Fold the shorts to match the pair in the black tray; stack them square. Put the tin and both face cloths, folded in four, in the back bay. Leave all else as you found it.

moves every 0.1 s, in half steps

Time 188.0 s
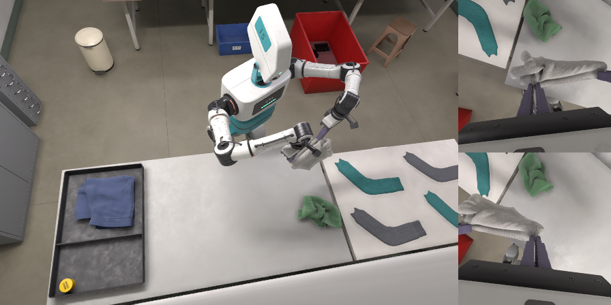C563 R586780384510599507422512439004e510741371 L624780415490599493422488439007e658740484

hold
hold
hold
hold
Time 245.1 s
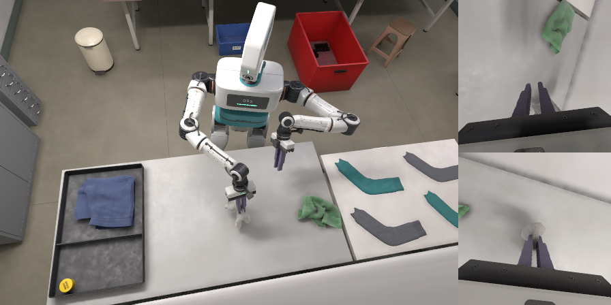C563 R532821334512592463405500469010e469760409 L579813387501585447541451423019e654761423

R474466515501506498500
R468468517501506498500e464474512
R466468519500506500500
R468472520502506501500
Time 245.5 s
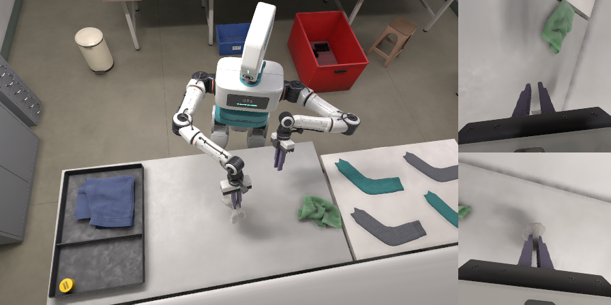C563 R526814338511592462404500473010e461755412 L579813387501585447541451423019e654761423

R469478519502506501500
R474484512
R482490509500504500500
R493494505
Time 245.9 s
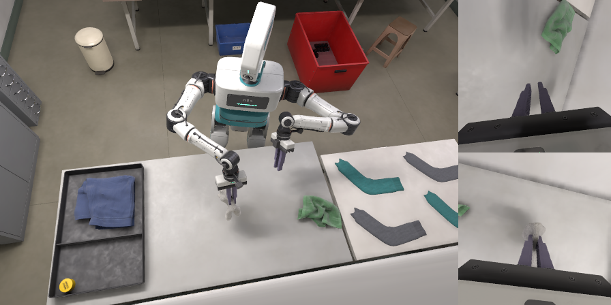C563 R520810341510592463403500475010e456753414 L579813387501585447541451423019e654761423

R497498500
hold
hold
hold
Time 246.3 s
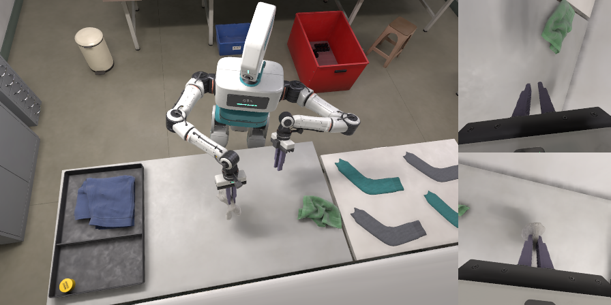C563 R520810341509592463403500476010e456753414 L579813387501585447541451423019e654761423

hold
hold
hold
hold
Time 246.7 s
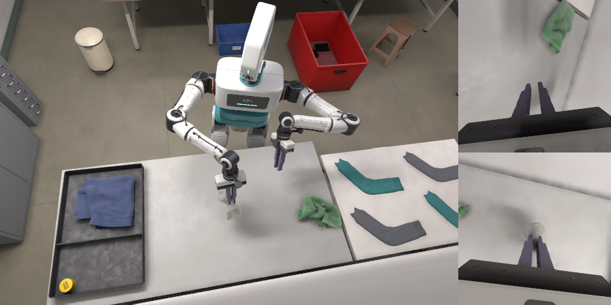C563 R520810341509592463403500476010e456753414 L579813387501585447541451423019e654761423

hold
hold
hold
hold
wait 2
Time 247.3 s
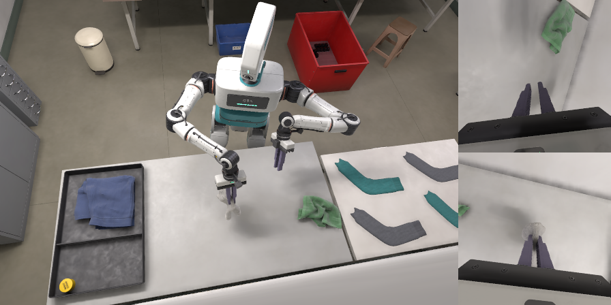C563 R520810341509592463403500475010e456753414 L579813387501585447541451423019e654761423

R500488500
R500476500
R500468500
R500466500
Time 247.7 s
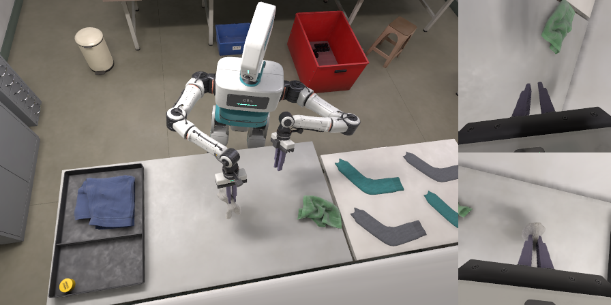C563 R520804341510592463403500475010e456751414 L579813387501585447541451423019e654761423

R500468500
R500472500500502500500
R500484500
hold
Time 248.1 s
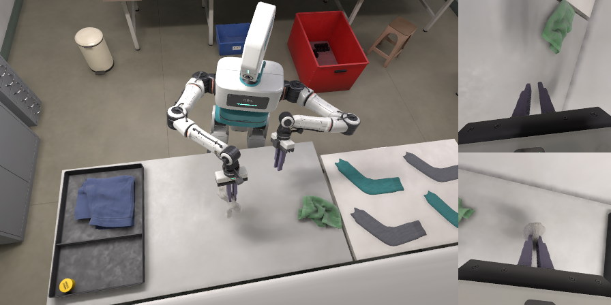C563 R520800341509592463403500476010e457749414 L579813387501585447541451423019e654761423

hold
R500500500
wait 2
B500500498
B499500492
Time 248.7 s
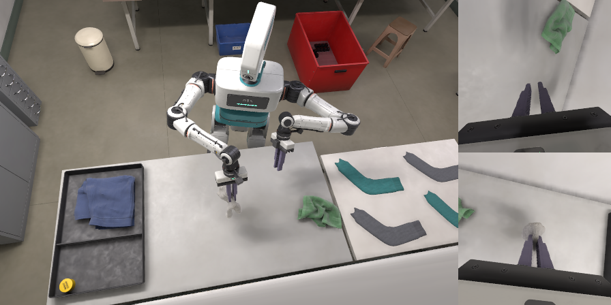C563 R519800341509592462403500476010e457749415 L579813387500585447540451422019e653761423

B499500485
B498500477
R497500500 L498500499 B498500469
B497500461
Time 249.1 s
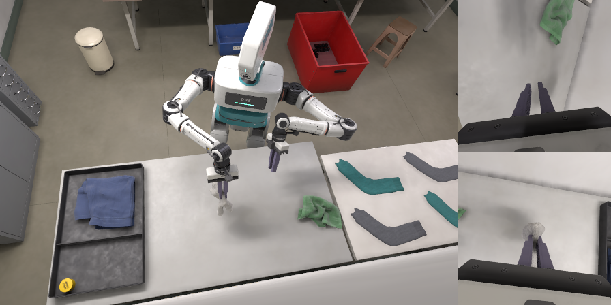C563 R507800344506592462401500484010e452749421 L570813385496585447534451419019e648761416

B496500455
L499500502 B496500449
R499500502 L499500502 B496500443
B495501437
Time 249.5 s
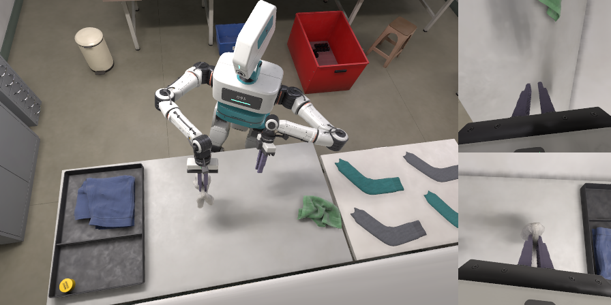C563 R483800353500592461400500500010e441749437 L552813383488585449520451415019e635761402

R497500500500504500500 B494501432
B494500428
B494500425
B494500423
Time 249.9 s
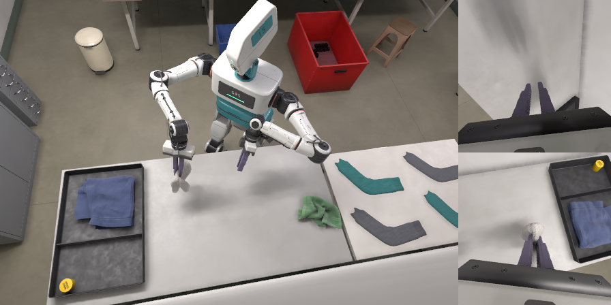C563 R453800372491592462403500524010e432749463 L527813386477585453501451413019e613761386

B494501421
B494501419
B493501418
B493500419
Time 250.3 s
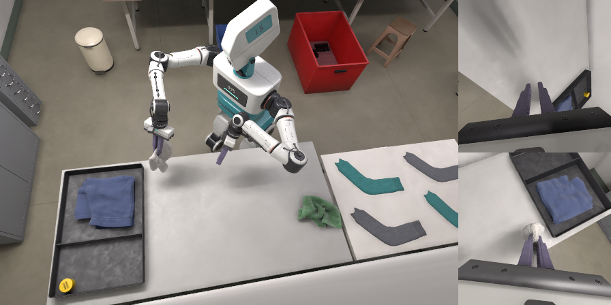C563 R426800400482592466412500547010e428749493 L501813395466585460479452415019e584761374

L499498502 B494500420
B494500421
B494501424
B494501427
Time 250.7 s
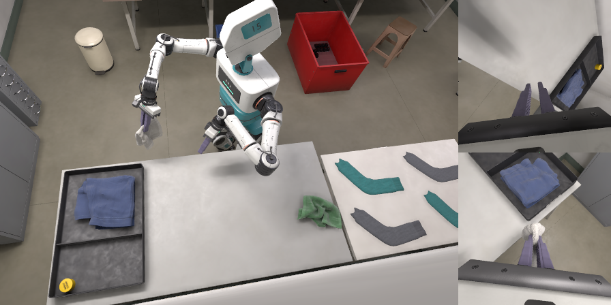C563 R408800433474592471426500567010e432749523 L479813410457585469459451423019e554761369

B495500431
B495500436
B495500441
L501500498 B496500447
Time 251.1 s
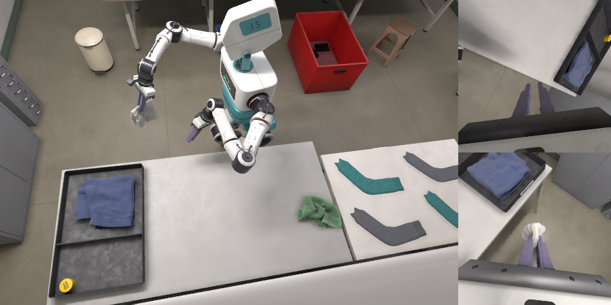C563 R399800462469592476440500580010e440749546 L464813426452585478445451432019e529761371

B496500453
B497500459
R501500498 L501500498 B497500466
B498500474
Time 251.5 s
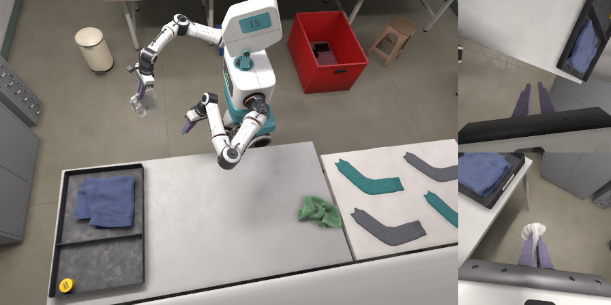C563 R396800480467592480450500586010e448749560 L457813436450585484437451439019e514761375

B499500482
B499500489
R500500497 L501500498 B500500496
R500498497500500500500 B506500500
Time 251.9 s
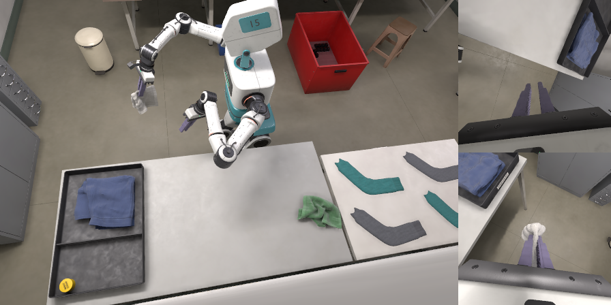C563 R396800484466592481452500588010e451749564 L455813439449585486436451441019e510761376

B514500501
B523500500
B532500500
B540500500
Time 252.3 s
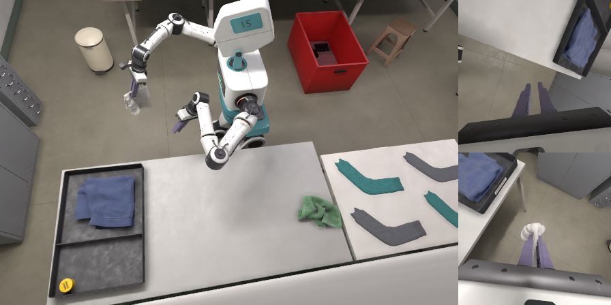C563 R385799481466592481452500587010e441749562 L444813436449585486436451441019e501761374

B546500500
B552500499
B558500499
B562500500
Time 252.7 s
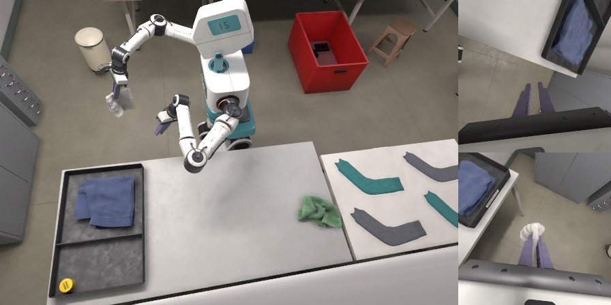C563 R361800477466592481452500588010e419749557 L421813432449585486436451441019e478761370

B565500500
B567500500
B568500500
B568500500
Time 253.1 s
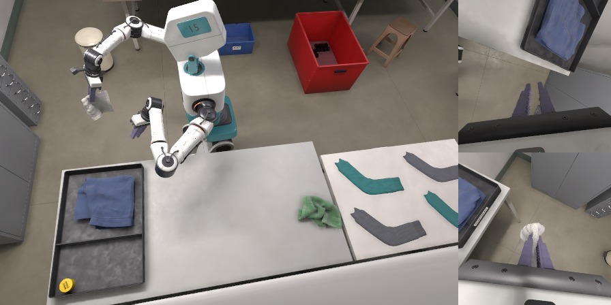C563 R331800471466592481452500588010e390749552 L391813426449585486436451441019e449761364

B567500500
B565500499
B561500499
B557500500
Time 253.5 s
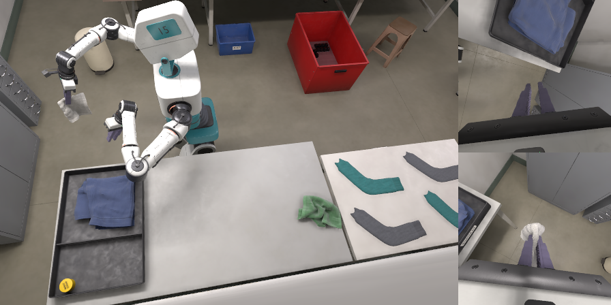C563 R303800466466592481452500588010e362749546 L363813421449585486435452441019e420761358

B551500500
B545500500
L502500501 B537500500
B530500500
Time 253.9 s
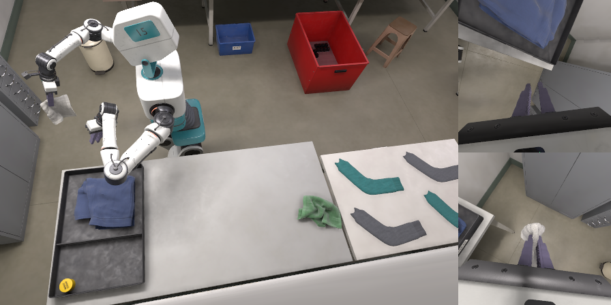C563 R285800462466592481452500588010e341749542 L344813417449585486435452441019e400761355

B521500500
B513500500
hold
B501500504
